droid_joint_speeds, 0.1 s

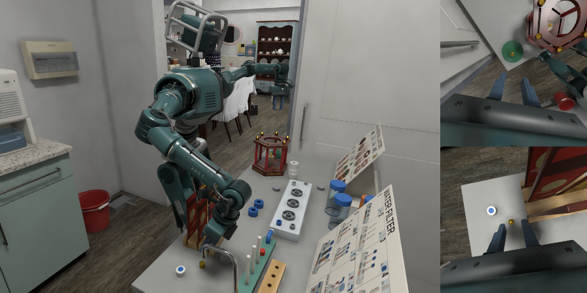R joints 82 73 -109 68 97 -88 -3, 342 -562 900, -40 2 -91, 5 100 0, 33. L joints 131 76 -120 120 -77 94 -8, 360 340 1112, 0 0 -100, -76 -65 0, 33. Torso joints 465. Base. Camera 592 -1092 1436, -35 86 -37, 93 38 1

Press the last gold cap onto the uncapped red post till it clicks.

[0.11, -0.15, -0.53, -0.23, 0.26, 0.33, -0.15, 0.70, 0.01, 0.00, 0.00, 0.00, 0.00, 0.01, 0.00, 0.70, -0.002, 0.000, 0.000, 0.00]
